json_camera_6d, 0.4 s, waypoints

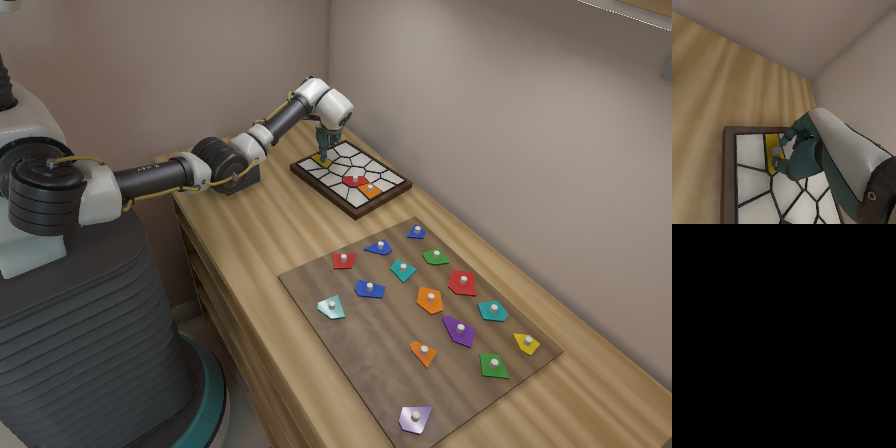R -38 -201 1274, -5 73 68, -12 -68 72, 10, tips 15 29 125, 15 64 126, 6 44 72, -10 41 64, -21 39 59. Base. Camera 772, 4 -73 -68
{"arm": {"position": [-0.038, -0.201, 1.274], "rotation": [-0.991, 0.051, -0.121, -0.123, -0.678, 0.725], "gripper": 0.010, "thumb": [0.015, 0.029, 0.125], "index": [0.015, 0.064, 0.126], "middle": [0.006, 0.044, 0.072], "ring": [-0.010, 0.041, 0.064], "little": [-0.021, 0.039, 0.059]}, "base": [0.000, 0.000, 0.000]}

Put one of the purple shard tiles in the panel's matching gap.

{"arm": {"position": [0.003, -0.181, 1.223], "rotation": [-0.981, -0.161, 0.106, 0.187, -0.662, 0.726], "gripper": 0.011, "thumb": [0.015, 0.028, 0.125], "index": [0.015, 0.065, 0.126], "middle": [0.006, 0.044, 0.072], "ring": [-0.010, 0.041, 0.064], "little": [-0.022, 0.039, 0.059]}, "base": [0.000, 0.000, 0.000]}
